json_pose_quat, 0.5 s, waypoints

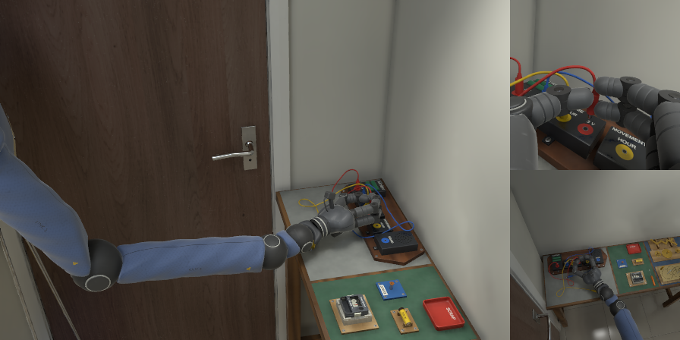R 1055 -89 87, 96 26 3, 25 -95 17, 0, tips 0 -13 159, 15 8 161, -15 10 161. Base. Camera 309 -1303 1092, 27 80 -54, 94 -34 -4
{"arm": {"position": [1.055, -0.089, 0.087], "rotation": [0.035, -0.679, -0.151, -0.718], "gripper": 0.000, "thumb": [0.000, -0.013, 0.159], "index": [0.015, 0.008, 0.161], "middle": [-0.015, 0.010, 0.161]}, "base": [0.000, 0.000, 0.000]}

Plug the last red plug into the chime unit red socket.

{"arm": {"position": [1.054, -0.088, 0.075], "rotation": [0.037, -0.691, -0.146, -0.707], "thumb": [0.000, 0.003, 0.148], "index": [0.015, -0.005, 0.152], "middle": [-0.015, -0.005, 0.152]}}
